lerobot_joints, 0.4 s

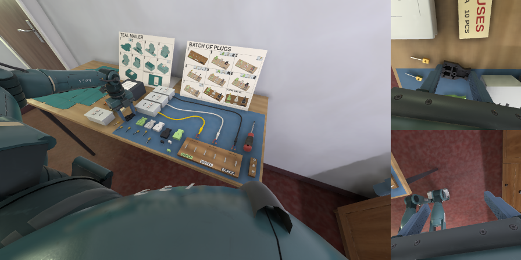R joints -6 111 12 126 110 -82 38, 329 -350 201, 0 0 -100, 0 -100 0, 110. L joints 96 73 -119 73 -81 68 -105, 437 554 17, 0 0 -100, 98 -21 0, 54. Torso joints 356. Base. Head 23 49. Camera 101 30 481, 61 26 -75, 39 -92 0
{"right_j1.pos": -5.8, "right_j2.pos": 110.7, "right_j3.pos": 11.8, "right_j4.pos": 125.8, "right_j5.pos": 110.0, "right_j6.pos": -82.4, "right_j7.pos": 37.6, "right_grip.pos": 100, "left_j1.pos": 96.2, "left_j2.pos": 73.1, "left_j3.pos": -119.2, "left_j4.pos": 72.7, "left_j5.pos": -81.2, "left_j6.pos": 68.2, "left_j7.pos": -104.7, "left_grip.pos": 49, "t1.pos": 355.8, "forward.pos": 0.0, "left.pos": 0.0, "turn_left.pos": 0.0, "pan.pos": 22.9, "tilt.pos": 48.6}

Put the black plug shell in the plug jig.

{"right_j1.pos": -5.8, "right_j2.pos": 110.6, "right_j3.pos": 11.8, "right_j4.pos": 125.8, "right_j5.pos": 110.0, "right_j6.pos": -82.5, "right_j7.pos": 37.6, "right_grip.pos": 100, "left_j1.pos": 97.6, "left_j2.pos": 73.8, "left_j3.pos": -118.6, "left_j4.pos": 73.6, "left_j5.pos": -81.9, "left_j6.pos": 70.1, "left_j7.pos": -104.4, "left_grip.pos": 40, "t1.pos": 355.8, "forward.pos": 0.0, "left.pos": 0.0, "turn_left.pos": 0.0, "pan.pos": 22.8, "tilt.pos": 48.6}
